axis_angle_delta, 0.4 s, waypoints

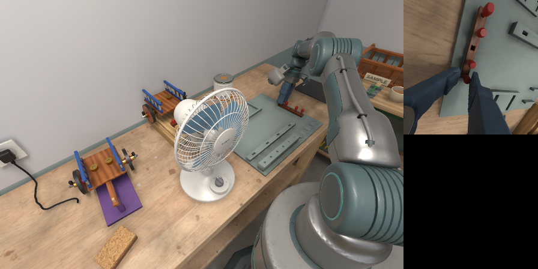R 406 -587 45, 4 31 -95, 14 94 32, 23. Base. Camera 131 303 658, 49 -52 -70, -75 -66 -4

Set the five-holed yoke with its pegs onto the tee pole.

position: -0.6 0.2 2.0; rotation: -1.00 0.09 -0.01 0.9
base: 0.0 0.0 0.0
